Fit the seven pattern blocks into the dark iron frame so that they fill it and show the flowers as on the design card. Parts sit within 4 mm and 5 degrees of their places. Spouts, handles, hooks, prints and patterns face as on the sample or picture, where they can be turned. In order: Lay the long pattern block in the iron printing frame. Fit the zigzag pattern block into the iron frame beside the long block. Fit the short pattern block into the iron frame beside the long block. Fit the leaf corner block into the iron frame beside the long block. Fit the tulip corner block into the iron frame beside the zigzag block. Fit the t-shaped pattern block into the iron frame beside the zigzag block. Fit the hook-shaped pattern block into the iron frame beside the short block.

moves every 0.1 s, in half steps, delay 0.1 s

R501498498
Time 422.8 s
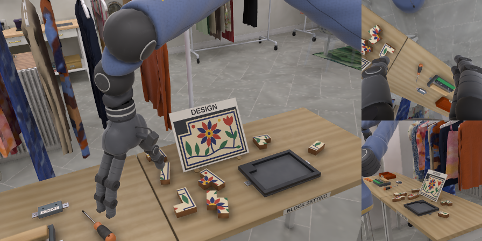C528 R464614389500600500440500420152t500408677i515590678m485590678e549503455

B499498494
B496494479
B493488461
B490484449
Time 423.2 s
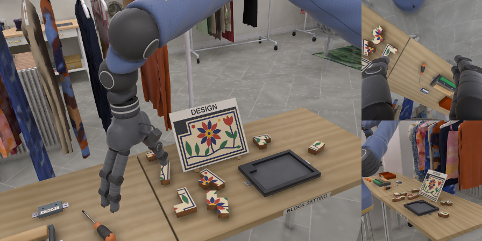C528 R467615396500600500437500422152t500408677i515590678m485590678e553503457

B489483446
B491486452
B494490468
B497496486
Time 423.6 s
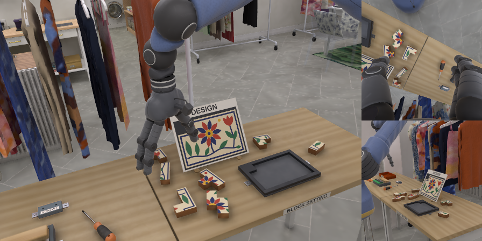C528 R485614423499600499426499432152t500408677i515590678m485590678e579503470

hold
hold
hold
hold
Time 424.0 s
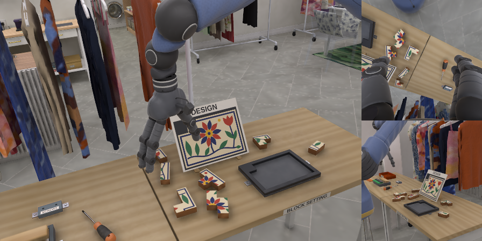C528 R485615423500600499426500433152t500408677i515590678m485590678e582503471

R504496499 E504500
E523498
E551496
E574495
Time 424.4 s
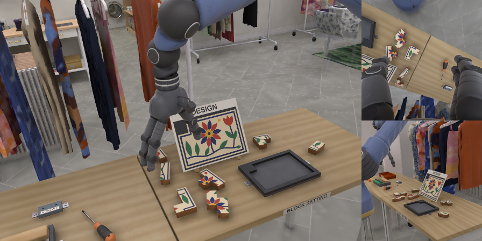C528 R486614424500600499426499433152t500408677i515590678m485590678e583503471

E579495
R502498496 E561496
hold
hold
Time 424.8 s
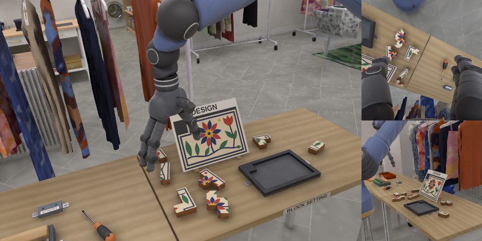C528 R486614424500600499426500433152t500408677i515590678m485590678e583503471

hold
hold
hold
hold
R498504506500494500500t500502500i500499500m500499500
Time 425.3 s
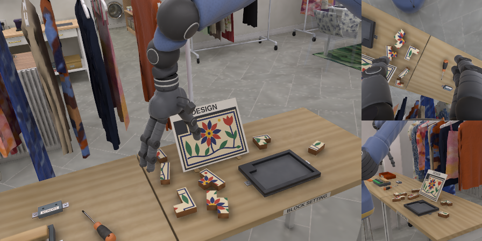C528 R486614424500600499426500433152t500408677i515590678m485590678e583503471

R496512517500486500500t500510500i500490500m500490500
R490528535500474500500t500512500i500488500m500488500
R486546551500462500500t500511500i500489500m500489500
R481564569500452500500t500508499i500490499m500490499
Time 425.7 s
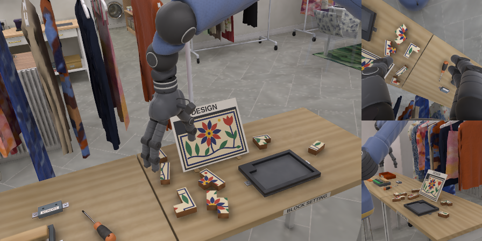C528 R484619429500600499436500423138t500419677i515580679m485580679e582504472

R478574580502446501500t500506500i500496500m500496500e488528514
R478580587502446501500t500506500i500496500m500496500e486530512
R478578587502450501500t500500501e484536513
R478580587502456501500t500505502i500491501m500491501e481544516
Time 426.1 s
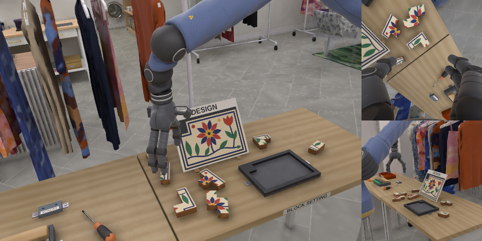C528 R480635447501600499469500405124t500427677i515573678m485573678e580509475

R477580589502462501500t500501500i500497500m500497500e480548515
R476580590502470501500i500499500m500499500e477552516
R477580589502478501500t500511500i500493500m500493500e475556514
R475580588502484504500t500500499i500501499m500501499e477570523
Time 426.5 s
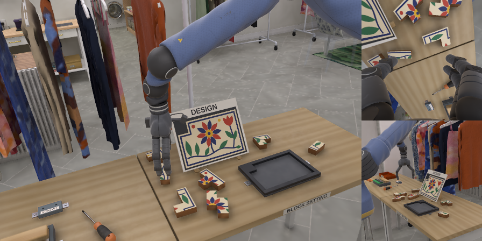C528 R475652466501600499494499400118t500428678i515569679m485569679e576519478

R478580584502490504500t500504500i500496500m500496500e479588534
R480574574502494501500t500495499i500505500m500505500e482598536
R484566562502496501500i500503500m500503500e484592530
R489550541e486566517
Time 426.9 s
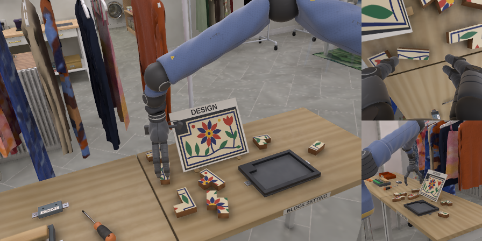C528 R470669483501600499502499400114t500431677i515568679m485568679e572534484

R493528524
R497510508
hold
hold
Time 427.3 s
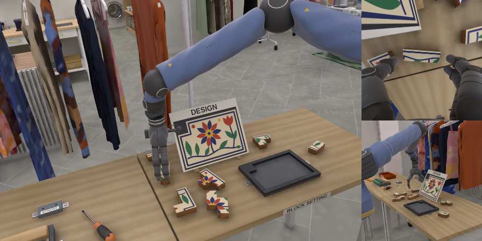C528 R469675489500600499503499400117t500429677i515569678m485569678e571543487

hold
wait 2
R501496496
hold
hold
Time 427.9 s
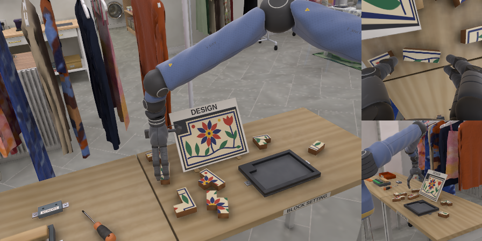C528 R469675488500600500502500400117t500429677i515569678m485569678e571543487

hold
R502510497
R505524496
R505532496e493542510
R503532495e495550514
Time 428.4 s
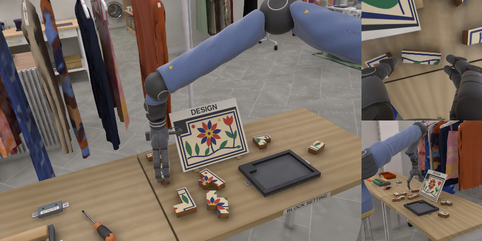C528 R469678488500600500502500400117t500429677i515569678m485569678e571544487

R502524497e494540508
R501514496e492528501
R500504497
hold
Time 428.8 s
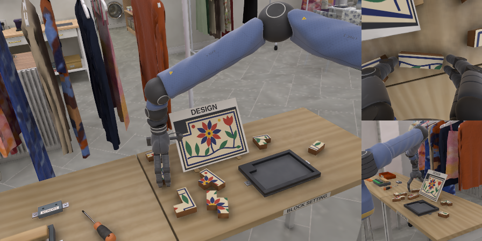C528 R470683488500600500502500400117t500429677i515569678m485569678e571550490

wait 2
Rt500507500i500496500m500496500
hold
Ri500496500m500496500
Rt500502500i500496500m500496500
